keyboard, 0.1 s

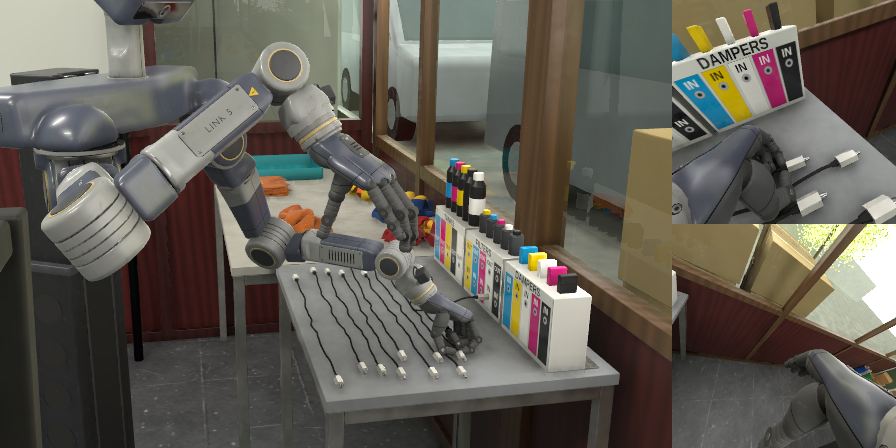R 39 297 984, 0 100 0, 95 0 -32, 96, tips 15 -12 123, 21 106 124, 4 106 125, -13 107 122, -28 104 102. L 250 696 1443, 7 93 -37, -98 0 -17, 0, tips 18 -35 106, 18 -57 108, 7 -43 74, -10 -40 66, -21 -39 60. Base. Camera 692, 0 28 96, 100 0 0

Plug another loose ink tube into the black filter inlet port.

L> thumb 0 -1 -1
